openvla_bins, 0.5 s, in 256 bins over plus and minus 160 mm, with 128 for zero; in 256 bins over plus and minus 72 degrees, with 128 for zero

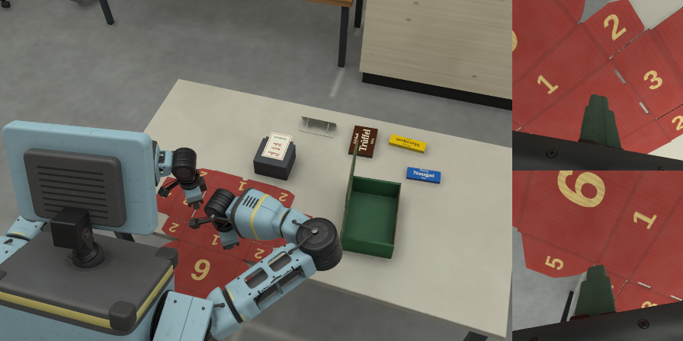R -78 221 1550, 8 61 79, -28 -74 60, 0. L -190 110 1653, 7 62 78, -30 -73 61, 0. Base. Camera 1445, -7 -62 -78

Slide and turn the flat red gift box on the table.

128 128 128 128 128 128 0 128 128 128 128 128 128 0 169 173 132
